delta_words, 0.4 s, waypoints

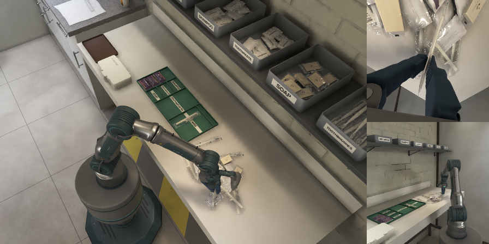R 159 1373 593, 21 98 -6, 93 -22 -28, 3. Base. Camera 1422, 0 81 58, 100 0 0

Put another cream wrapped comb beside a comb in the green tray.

R right 2 up 36 tipaway 1 tipleft 2 close 3
